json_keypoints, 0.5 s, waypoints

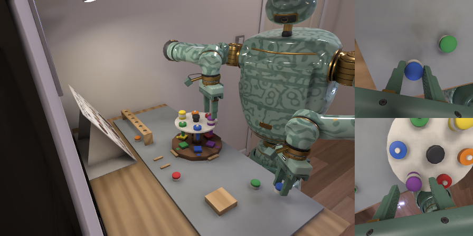R 420 -109 188, -1 0 -100, -41 -91 0, 53. L 474 214 55, 12 -8 -99, -63 -78 -1, 31. Base. Camera 1019 376 550, -59 -67 -45, -73 68 -5
{"right": {"points": [421.3, -108.5, 308.1, 435.6, -75.2, 188.0, 405.2, -142.0, 188.3]}, "left": {"points": [460.1, 223.9, 173.9, 458.4, 194.3, 54.9, 490.4, 233.7, 55.5]}, "base": [0.0, 0.0, 0.000]}

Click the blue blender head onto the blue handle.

{"right": {"points": [498.8, -221.7, 328.9, 504.0, -185.6, 208.8, 479.8, -254.9, 209.4]}, "left": {"points": [461.5, 155.0, 293.0, 463.2, 129.9, 174.0, 488.1, 160.5, 174.5]}}
